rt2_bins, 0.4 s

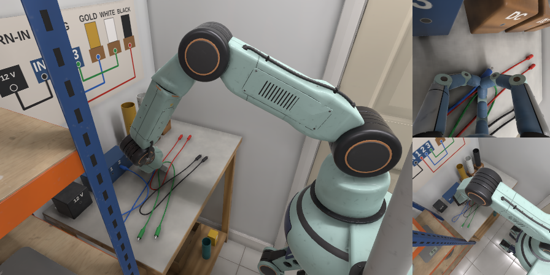R 566 -34 7, 25 -58 -78, -64 -70 31, 1, tips 0 -9 132, 5 3 129, -7 7 133. Base. Camera 92 530 627, 35 -74 -57, -91 -42 0

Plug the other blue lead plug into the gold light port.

0 128 128 144 128 128 128 255 128 127 129 130 128 130 127 129 129 128 128 128
